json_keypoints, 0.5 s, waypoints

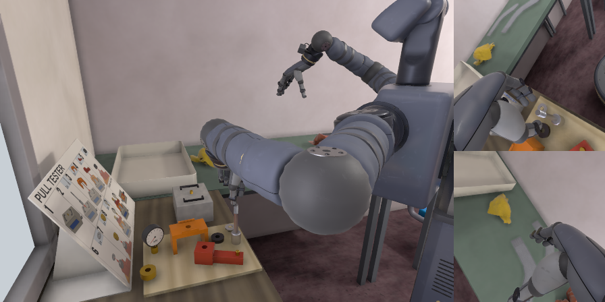R 500 -169 365, 0 0 -100, 100 0 0, 96, tips 15 -12 123, 21 106 124, 4 106 125, -13 107 122, -28 104 102. L 326 339 156, 0 0 -100, -50 86 0, 32, tips 15 -24 124, 23 -71 125, 6 -71 125, -10 -41 65, -21 -39 59. Base. Camera -125 812 505, 68 -66 -32, -70 -71 -1
{"right": {"points": [499.8, -169.1, 485.5, 441.7, -169.0, 365.5, 557.7, -169.2, 365.4], "thumb": [14.9, -12.0, 123.1], "index": [21.1, 105.6, 124.2], "middle": [3.9, 106.3, 125.3], "ring": [-12.5, 106.7, 121.6], "little": [-28.1, 104.4, 102.2]}, "left": {"points": [325.8, 339.0, 275.7, 312.6, 362.0, 155.7, 338.9, 316.8, 155.6], "thumb": [15.0, -23.7, 124.2], "index": [23.5, -71.2, 125.3], "middle": [6.3, -70.8, 125.0], "ring": [-9.9, -40.5, 65.3], "little": [-21.5, -38.8, 59.2]}, "base": [0.0, 0.0, 0.000]}

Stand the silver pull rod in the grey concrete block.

{"right": {"points": [499.9, -169.2, 485.4, 441.8, -169.1, 365.5, 557.8, -169.3, 365.4]}, "left": {"points": [326.2, 339.1, 254.1, 316.7, 355.5, 134.1, 335.7, 323.5, 134.0], "thumb": [15.2, -31.1, 124.2], "index": [23.5, -61.9, 125.3], "middle": [6.3, -61.5, 125.1], "ring": [-9.9, -40.6, 66.4], "little": [-21.4, -39.1, 59.7]}, "base": [-0.2, 0.0, 0.000]}
